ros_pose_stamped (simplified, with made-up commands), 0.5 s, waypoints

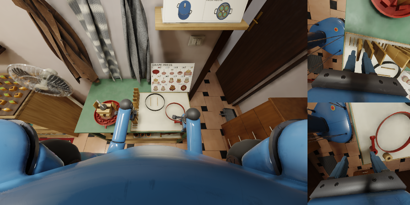R 321 -219 176, 0 0 -100, 100 -3 0, 67. L 394 170 153, 0 0 -100, 100 1 0, 22. Base. Head 0 61. Camera 96 0 936, 49 0 -87, 0 -100 0
right_pose: {position: {x: 0.3208, y: -0.2185, z: 0.1759}, orientation: {x: -0.716, y: -0.698, z: -0.002, w: 0.001}}
right_gripper: {position: 0.0667}
left_pose: {position: {x: 0.3937, y: 0.1696, z: 0.1535}, orientation: {x: 0.703, y: 0.711, z: 0.000, w: 0.003}}
left_gripper: {position: 0.0218}
base: {forward: 0.0000, left: 0.0000, turn_left: 0.000}
head: {pan: 0.001, tilt: 1.060}

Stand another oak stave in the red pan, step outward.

right_pose: {position: {x: 0.3210, y: -0.2180, z: 0.1754}, orientation: {x: -0.716, y: -0.698, z: -0.002, w: 0.001}}
left_pose: {position: {x: 0.3935, y: 0.1694, z: 0.1360}, orientation: {x: 0.700, y: 0.714, z: -0.001, w: 0.003}}
left_gripper: {position: 0.0000}
base: {forward: 0.0000, left: -0.0001, turn_left: 0.000}
